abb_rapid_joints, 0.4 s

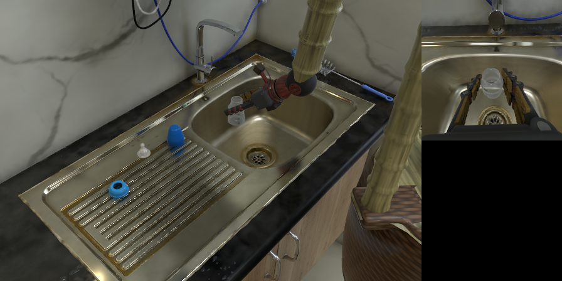R joints -28 36 49 85 153 41 7, 584 391 815, 48 60 -64, 77 -64 -2, 51. Torso joints 307. Camera -483 479 1611, 75 0 -66, -2 -100 -2
MoveAbsJ [-28.1,36.2,49.0,84.7,152.8,41.2,7.2], vmax, fine, tool0;
g_MoveTo 50.7;
Set_torso [307.0];

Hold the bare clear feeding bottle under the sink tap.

MoveAbsJ [-28.4,47.1,49.5,75.5,155.5,43.2,4.7], vmax, fine, tool0;
g_MoveTo 35.8;
